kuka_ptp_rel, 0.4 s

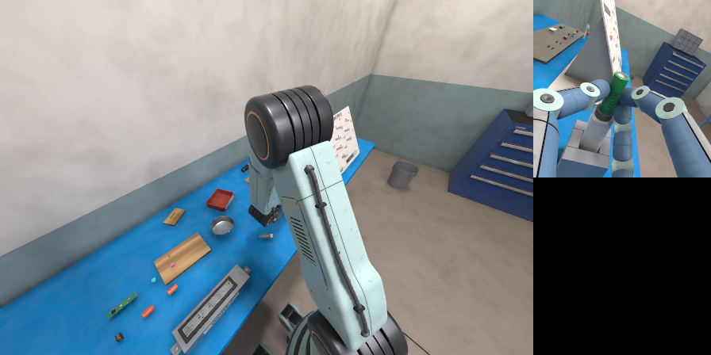R joints 19 21 136 70 -81 86, 290 -363 166, 3 -100 -2, -99 -3 -12, 7, tips 0 -22 146, 4 3 147, -7 5 147. Torso joints 201. Base. Camera 34 147 610, 52 -57 -64, -74 -67 0

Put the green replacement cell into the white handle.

PTP_REL {A1 -0.09, A2 0.90, A3 -0.05, A4 -0.03, A5 -0.32, A6 0.80}
GRIP(3.8)
